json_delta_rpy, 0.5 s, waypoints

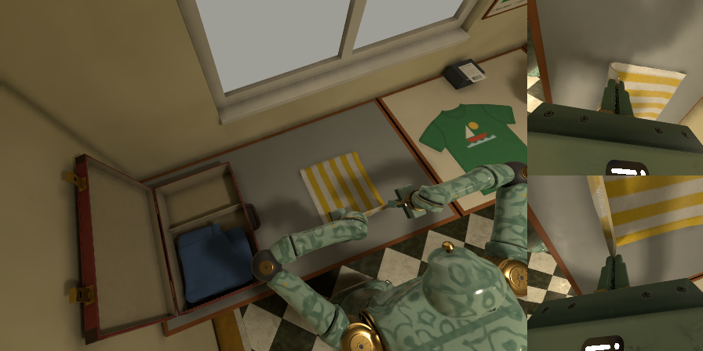R 459 -145 123, 26 0 -97, 97 1 26, 3. L 470 113 123, 26 0 -96, 96 0 26, 3. Base. Camera 324 379 1110, 41 -8 -91, -34 -94 -7

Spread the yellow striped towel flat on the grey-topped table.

{"right": {"position": {"x": 54.7, "y": 1.2, "z": 59.7}, "rotation": {"roll": 0.0, "pitch": -10.2, "yaw": 0.0}, "grip": 0.00}, "left": {"position": {"x": 53.4, "y": -0.1, "z": 58.6}, "rotation": {"roll": 0.0, "pitch": -9.7, "yaw": -0.1}, "grip": 0.00}, "base": {"forward": 0.0, "left": -0.1, "turn_left": 0.0}}
